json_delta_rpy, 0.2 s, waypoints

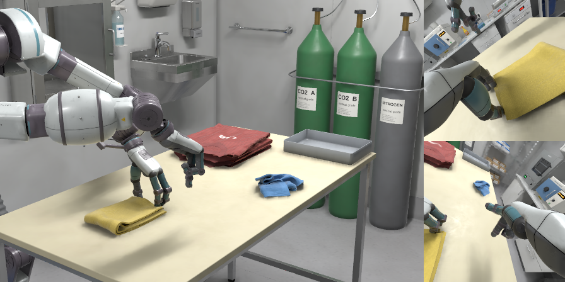R 883 122 155, 0 0 -100, 47 89 0, 0, tips 81 107 104, 24 72 157, 8 54 93. L 675 198 25, 5 0 -100, -100 2 -5, 59, tips 21 -20 153, 30 -100 155, 6 -98 154. Base. Camera 1885 -1125 764, -56 77 -29, 81 59 0

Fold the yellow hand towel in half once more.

{"right": {"position": {"x": 0.0, "y": 0.2, "z": 0.0}, "thumb": {"thumb_x": -49.0, "thumb_y": -57.0, "thumb_z": -8.0}, "index": {"index_x": 0.0, "index_y": 1.0, "index_z": 0.0}, "middle": {"middle_x": 0.0, "middle_y": 0.0, "middle_z": -0.1}}, "left": {"position": {"x": -0.1, "y": 0.0, "z": -0.8}, "rotation": {"roll": 0.0, "pitch": 0.2, "yaw": 0.0}, "grip": 0.51, "thumb": {"thumb_x": 0.0, "thumb_y": 2.2, "thumb_z": 0.0}, "index": {"index_x": 1.0, "index_y": 0.1, "index_z": 0.0}, "middle": {"middle_x": 0.0, "middle_y": -0.9, "middle_z": 0.0}}, "base": {"forward": 0.0, "left": 0.1, "turn_left": 0.0}}
